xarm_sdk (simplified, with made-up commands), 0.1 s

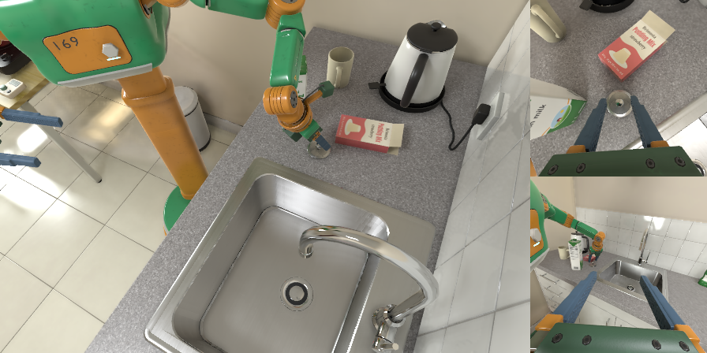R 296 -93 1082, 28 94 -19, 96 -28 4, 80. L 259 436 861, -18 44 -88, 92 38 0, 44. Camera 731 247 1500, -53 5 -85, 21 97 -8
right.set_servo_cartesian([295.8, -93.4, 1082.1, 169.5, -78.9, 84.0])
right.set_gripper_position(850)
left.set_servo_cartesian([259.3, 435.8, 861.4, -179.8, -28.4, 112.2])
left.set_gripper_position(469)

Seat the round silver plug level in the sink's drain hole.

right.set_servo_cartesian([295.8, -93.4, 1082.1, 169.2, -78.9, 84.3])
left.set_servo_cartesian([260.2, 436.3, 856.1, -180.2, -28.6, 112.4])
left.set_gripper_position(418)
